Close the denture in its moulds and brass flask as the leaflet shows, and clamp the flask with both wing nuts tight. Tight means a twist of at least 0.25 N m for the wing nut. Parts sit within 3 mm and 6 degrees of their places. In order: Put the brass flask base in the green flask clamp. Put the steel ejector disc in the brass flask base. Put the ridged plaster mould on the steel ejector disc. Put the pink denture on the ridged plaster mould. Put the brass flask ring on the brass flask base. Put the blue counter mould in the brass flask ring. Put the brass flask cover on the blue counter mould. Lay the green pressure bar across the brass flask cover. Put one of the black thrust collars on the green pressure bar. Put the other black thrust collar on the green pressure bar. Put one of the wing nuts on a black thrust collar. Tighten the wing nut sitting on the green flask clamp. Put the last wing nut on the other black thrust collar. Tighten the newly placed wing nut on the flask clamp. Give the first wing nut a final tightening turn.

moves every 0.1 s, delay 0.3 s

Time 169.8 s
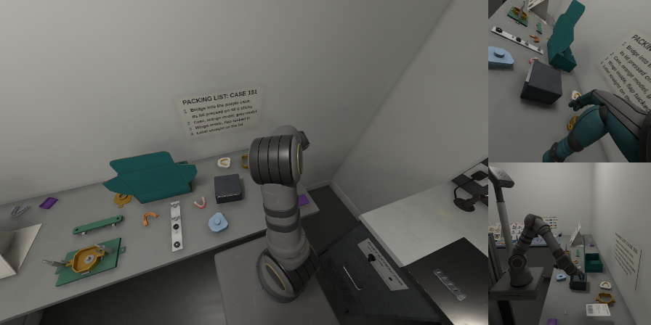C548 R521639362498600495410500544080t513491604i518585606m503588606e514553297

R491502507501498500500
R480505515502495499500
R466509526504491499500
R455511535506489499500
R447514540507487499500
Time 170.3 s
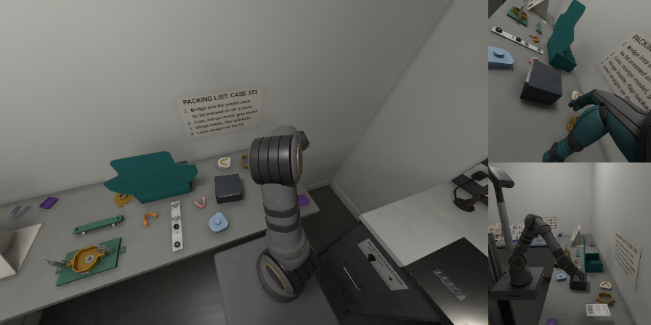C548 R520639363498600496410500544080t513491604i518585606m503588606e513553298

R443515543508486499500e477526524
R441515544508485498500e476530526
R440515545508485498500e478534526
R440515545508485499500e481537526
